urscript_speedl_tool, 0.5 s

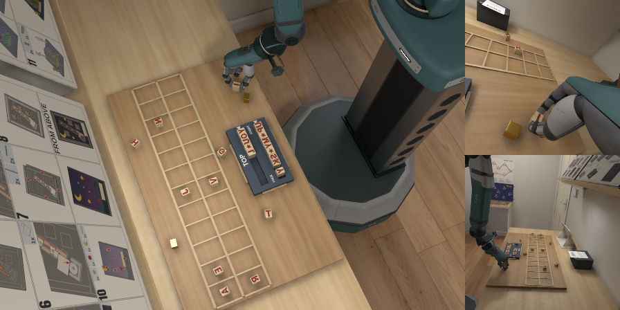R 36 1164 705, -5 98 -21, -97 0 23, 7, tips 15 30 125, 15 62 126, 6 43 73. Base. Camera 1206, 2 92 39, 100 -2 0

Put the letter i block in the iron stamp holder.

speedl(in_tool([0.119, -0.047, -0.053, 0.07, -0.04, -0.32]), a=5)
rq_move(255)
set_thumb([0.000, 0.000, 0.000])
set_index([0.000, 0.000, 0.000])
set_middle([0.000, 0.000, 0.000])
set_base([0.000, 0.000, 0.000])
